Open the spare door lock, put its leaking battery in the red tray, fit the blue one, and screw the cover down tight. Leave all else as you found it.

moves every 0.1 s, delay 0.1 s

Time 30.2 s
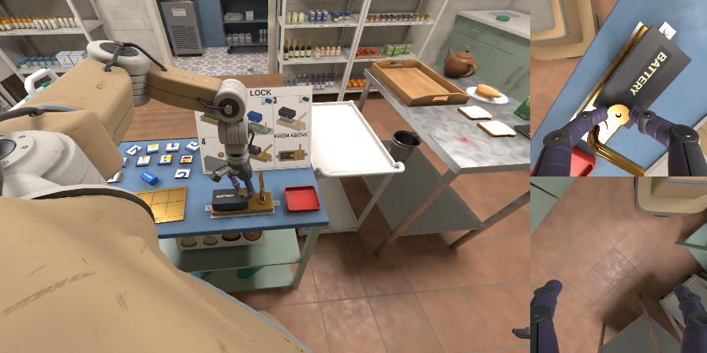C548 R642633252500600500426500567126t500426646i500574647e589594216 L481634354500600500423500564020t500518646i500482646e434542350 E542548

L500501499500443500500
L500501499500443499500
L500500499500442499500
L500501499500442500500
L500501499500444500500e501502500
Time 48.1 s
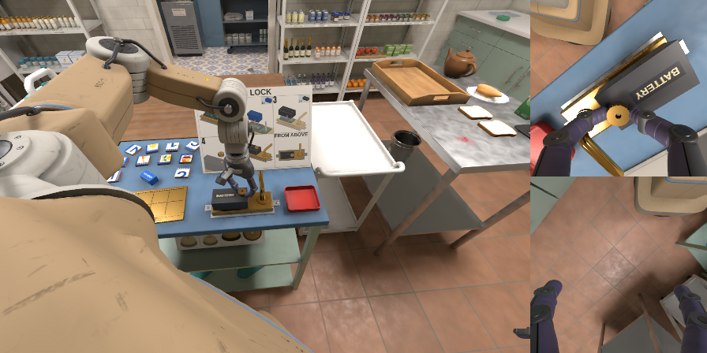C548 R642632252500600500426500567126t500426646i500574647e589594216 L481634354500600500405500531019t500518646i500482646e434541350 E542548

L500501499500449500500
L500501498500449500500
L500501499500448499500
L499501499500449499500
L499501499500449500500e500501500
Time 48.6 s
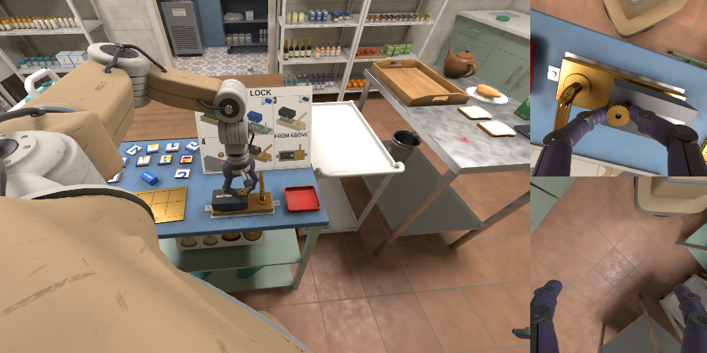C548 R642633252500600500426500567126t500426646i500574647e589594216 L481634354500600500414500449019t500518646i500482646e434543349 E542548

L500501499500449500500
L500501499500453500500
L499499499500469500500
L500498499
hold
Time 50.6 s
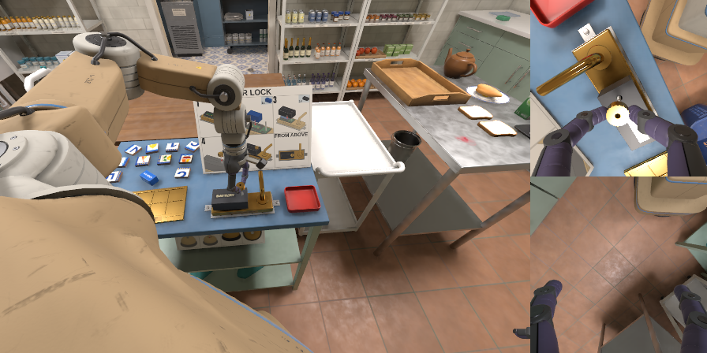C548 R642632252500600500426500567126t500426646i500574647e589594216 L480626355500600500458500409019t500517646i500482646e431537349 E542548

L479501508500548500500
L479502508500549500500
L478502508500550500500
L478502509501550501500
L479501509501549501500
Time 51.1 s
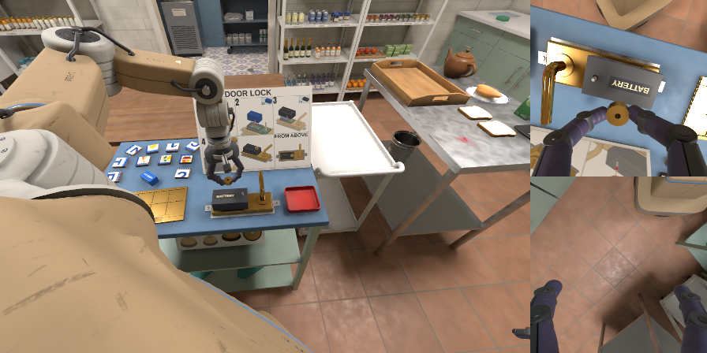C548 R642633252500600500426500567126t500426646i500574647e589594216 L469626360501600499404500472019t500517646i500482646e422536346 E542548

L479501508500550500500e486498494
L479501508500549500500e487497494
L479501508501550500500
L480502508501549501500
L479504508500549501500
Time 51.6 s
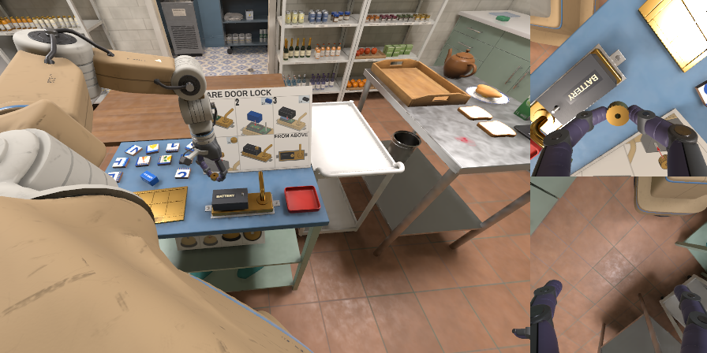C548 R642633252500600500426500567126t500426646i500574647e589594216 L458626365500600500419501559019t500517646i500482646e415536342 E542548

L479510508500549501500
L481517507501545500500
L487530505501533500500
L492540502500518500500
L497541500500507500500
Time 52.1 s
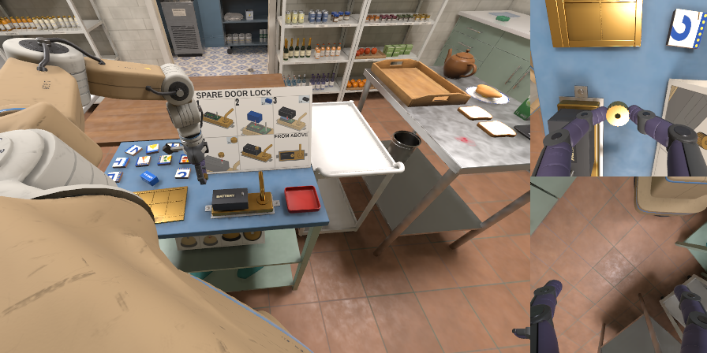C548 R642632252500600500426500567126t500426646i500574647e589594216 L448636369500600499489501599019t500517646i500482646e413540342 E542548

L499535499
L500526498
L501515498
L500508499
hold
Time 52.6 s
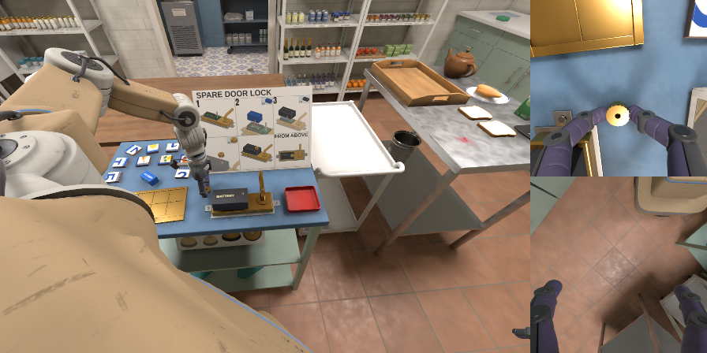C548 R642632252500600500426500567126t500426646i500574647e589594216 L447650369499600499492501600019t500517646i500482646e417544343 E542548

L500502499
hold
Lt500494498i500510497
L500501499t500498499i500503499
Lt500501500i500499500
L500500499t500503500i500497500
L500498499t500505500i500495500
L500489499t500518500i500483500
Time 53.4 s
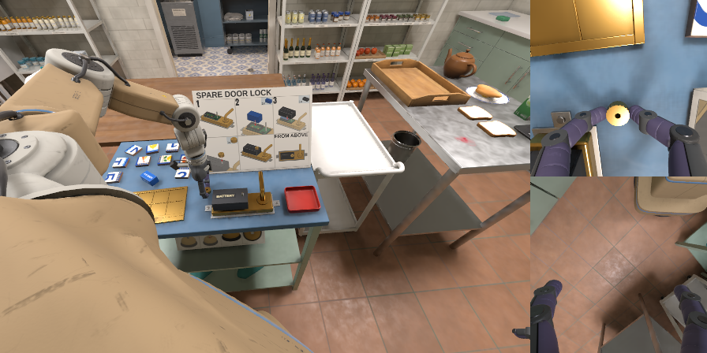C548 R642633252500600500426500567126t500426646i500574647e589594216 L447650369500600499492501600024t500520646i500479646e417544343 E542548

L500478499t500526500i500474500
L500466499i500479500
L502458497
L512459490500500500500
L524468483
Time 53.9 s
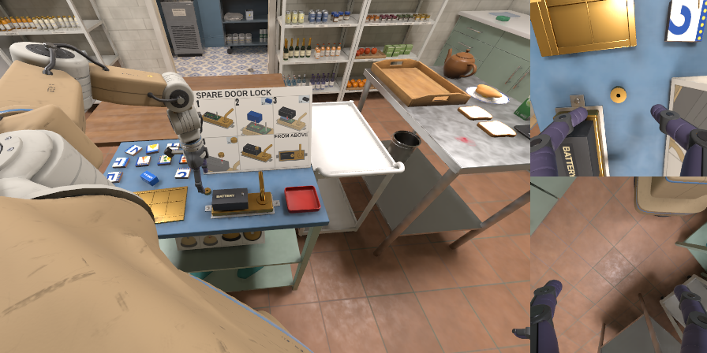C548 R642632252500600500426500567126t500426646i500574647e589594216 L448634369500600500492500600074t500546646i500455647e411540341 E542548

L535482476
L541495472
L541504472
L536510475
L522519483
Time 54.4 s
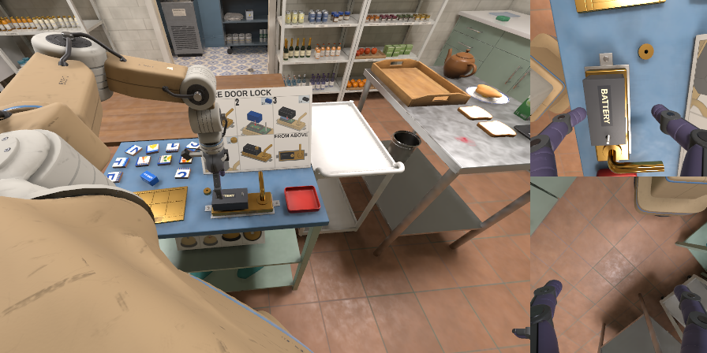C548 R642633252500600500426500567126t500426646i500574647e589594216 L467629356499600501492499600076t500546646i500454647e419538345 E542548

L509525492
L501525498
L499521499e506505502
L500512499e504503501
L500504499e500501500
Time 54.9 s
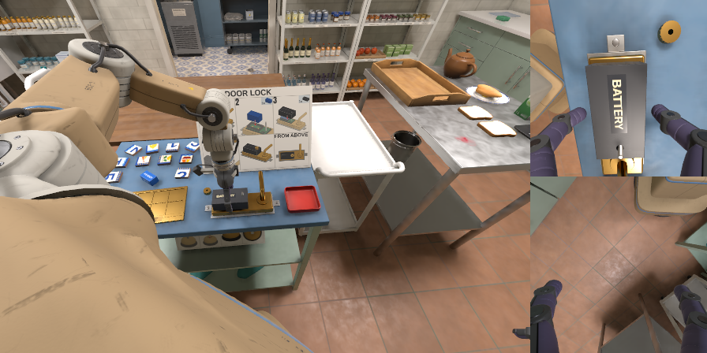C548 R642632252500600500426500567126t500426646i500574647e589594216 L471640353499600500492500600076t500546646i500454647e427542348 E542548

hold
hold
Lt500494500i500506500
Lt500488500i500512500
Lt500488500i500512500
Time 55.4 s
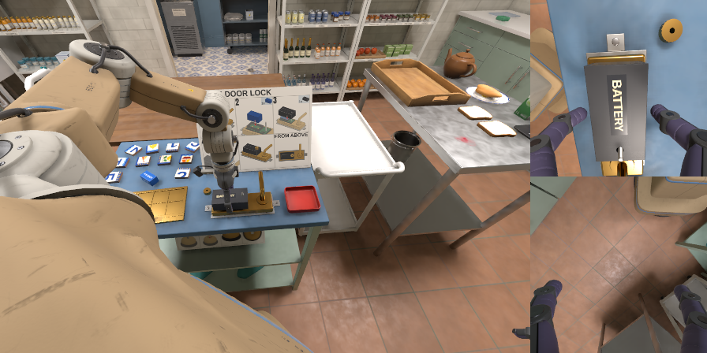C548 R642632252500600500426500567126t500426646i500574647e589594216 L471640353500600500492500600070t500544646i500457647e427542348 E542548

Lt500497500i500503500
Lt500494499i500509498
Lt500486497i500521495
Lt500478494i500532490
Lt500478494i500532490
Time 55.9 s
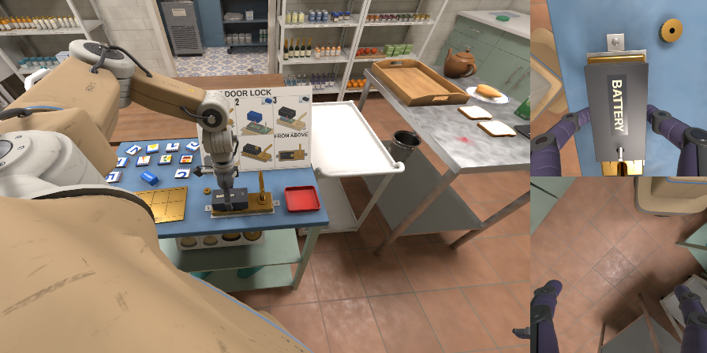C548 R642632252500600500426500567126t500426646i500574647e589594216 L471640353500600500492500600052t500535645i500466646e427542348 E542548

L500499499t500476494i500533490
L500490499
L500479499
L499470499
L499467502
L499472515
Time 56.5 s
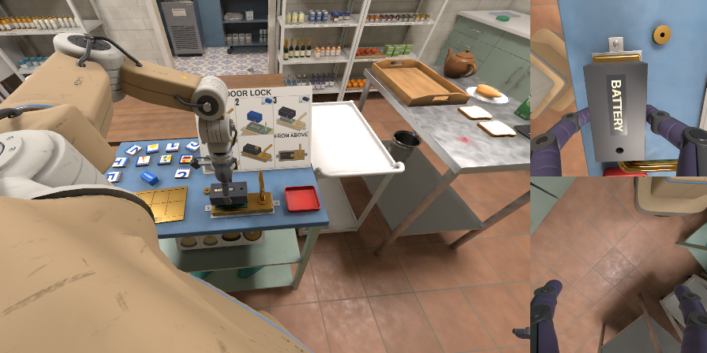C548 R642632252500600500426500567126t500426646i500574647e589594216 L471630354500600500492500600052t500534645i500466646e424539347 E542548

L498481530
L496491543
L496499548
L496510544
L497522534
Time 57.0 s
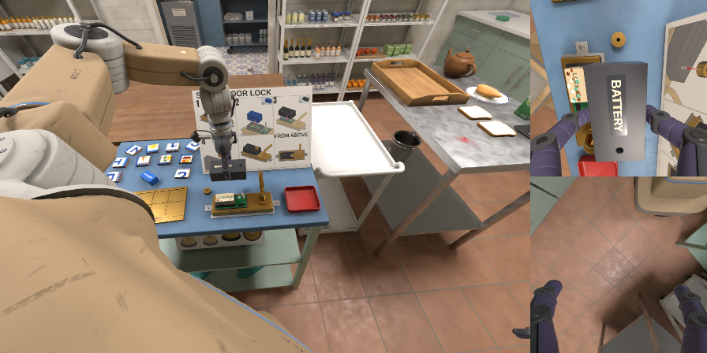C548 R642632252500600500426500567126t500426646i500574647e589594216 L470624373500600499492501600052t500534645i500466646e427535348 E542548

L498534518
L499540505e513515503
L499538499
L499533498
L500523499
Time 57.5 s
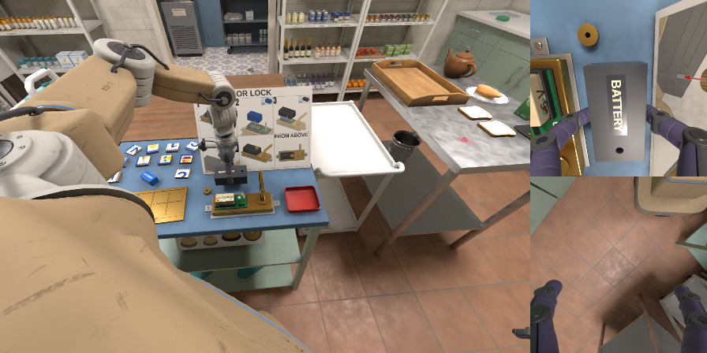C548 R642633252500600500426500567126t500426646i500574647e589594216 L469643380500600499492501600052t500534645i500466646e436544350 E542548

L500515499
L499507498
hold
L500501499
hold
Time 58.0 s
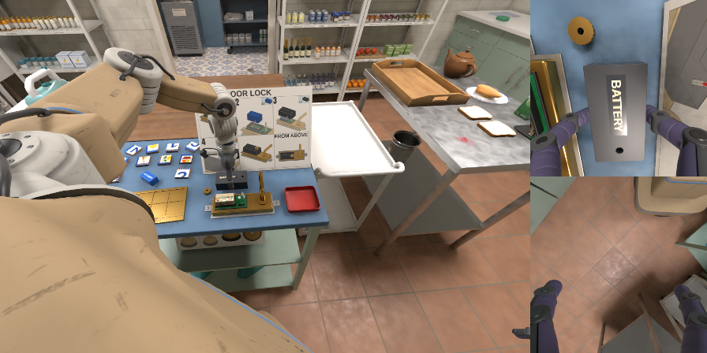C548 R642633252500600500426500567126t500426646i500574647e589594216 L469647380500600500492500600052t500534645i500465646e437546350 E542548

hold
L500500499t500483496i500526493
L500499499t500494499i500509499
Lt500501500i500499500
L500497499t500503500i500497500
L500489499t500505500i500495500
L500478498t500507500i500494500
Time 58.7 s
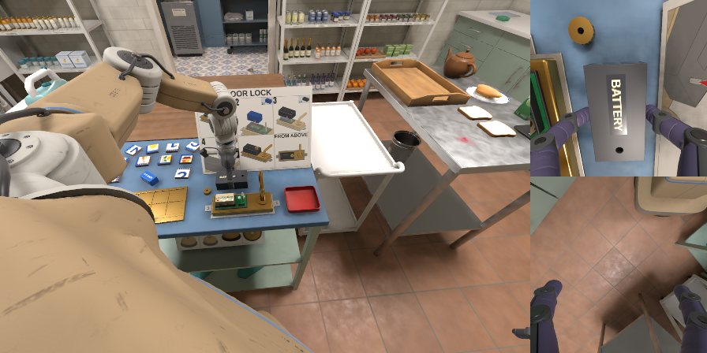C548 R642633252500600500426500567126t500426646i500574647e589594216 L469645380500600500492500600058t500537646i500462646e436545350 E542548

L499468497
L498463493i500498500
L497472477
L496484460
L495494449
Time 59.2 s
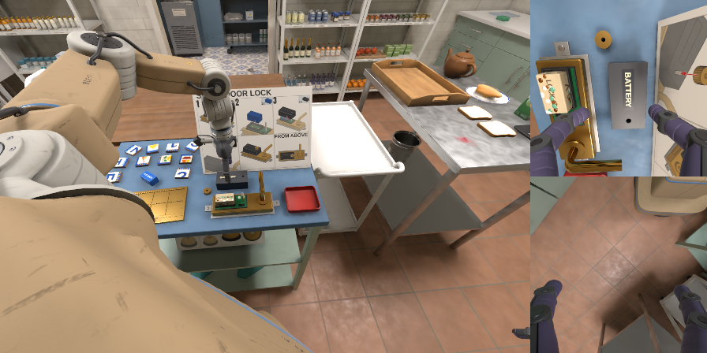C548 R642633252500600500426500567126t500426646i500574647e589594216 L469631373500600501492499600068t500543646i500458646e429538348 E542548

L495501449
L496513460
L497523473e499505500
L498526485
L499521495
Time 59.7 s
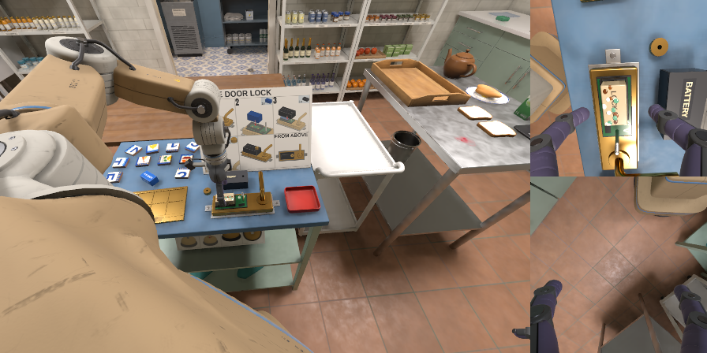C548 R642632252500600500426500567126t500426646i500574647e589594216 L467636354500600500492500600068t500543646i500458646e421540346 E542548

L499513498
hold
hold
hold
Lt500488500i500512500
hold
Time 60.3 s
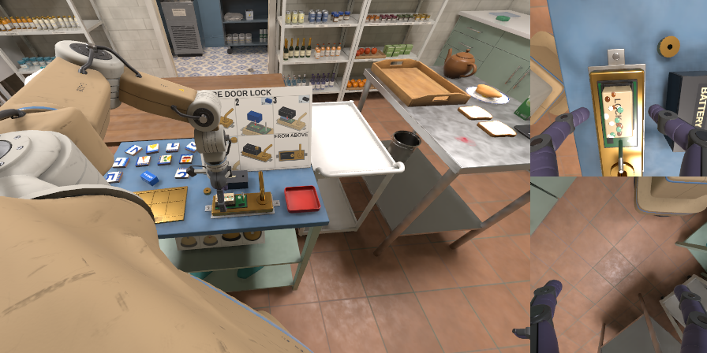C548 R642632252500600500426500567126t500426646i500574647e589594216 L467640353500600500492500600068t500543646i500458646e422542346 E542548

Lt500488500i500512500
Lt500488500i500512500
Lt500489500i500512500
Li500508500
Lt500494498i500509497
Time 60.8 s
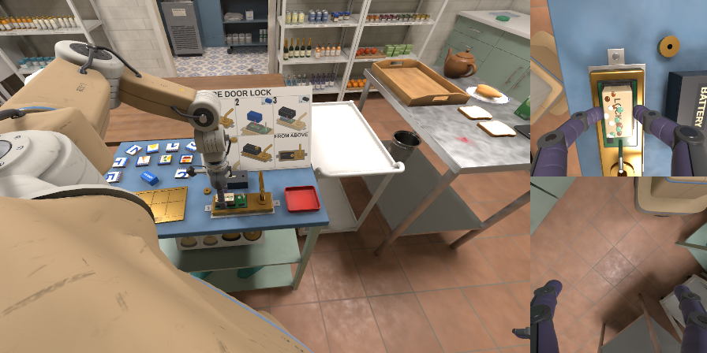C548 R642632252500600500426500567126t500426646i500574647e589594216 L467640353500600500492500600030t500523646i500477647e422542346 E542548

Lt500487495i500521492
Lt500478491i500532485
Lt500478490i500532484
L500494499t500477490i500533484
L500484499
L501473499
L504464499
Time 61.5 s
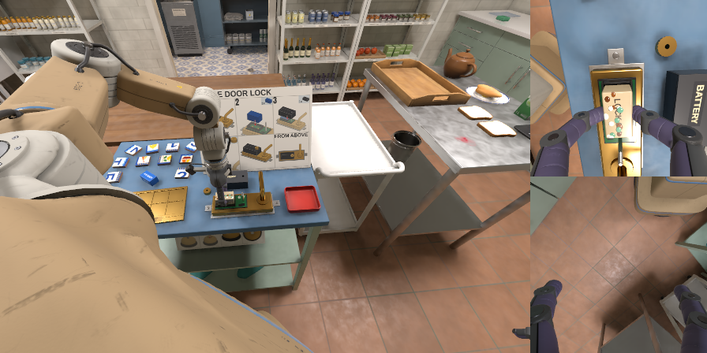C548 R642632252500600500426500567126t500426646i500574647e589594216 L467637353500600500492500600026t500521645i500479646e421540346 E542548

L516467501
L535481503
L548494504e550492514
L554498504e556488512
L553499504500499500500e555490507
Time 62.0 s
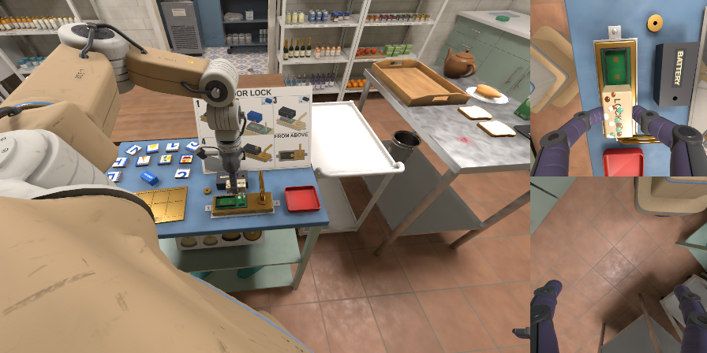C548 R642632252500600500426500567126t500426646i500574647e589594216 L480624355500600500492500600026t500521645i500479646e432535349 E542548

L553499504e554496503
L552501504e552500499
L554500504e553501495
L554501504e553502491
L551502504501499499500e552502486
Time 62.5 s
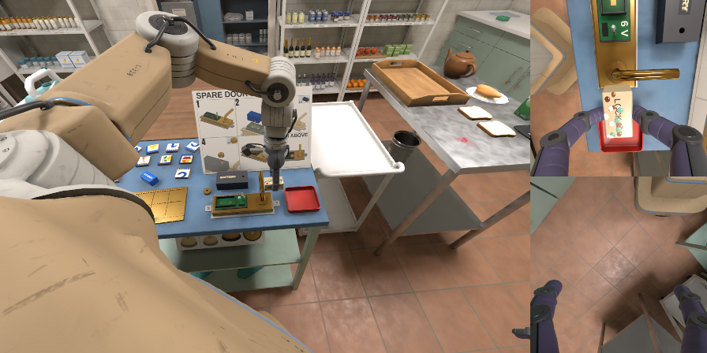C548 R642633252500600500426500567126t500426646i500574647e589594216 L508624358499600499491501600026t500521645i500479646e461533350 E542548

L546509504e549510483
L536522503e542519483
L523529501e529523485
L509528501e516522492
L501519500
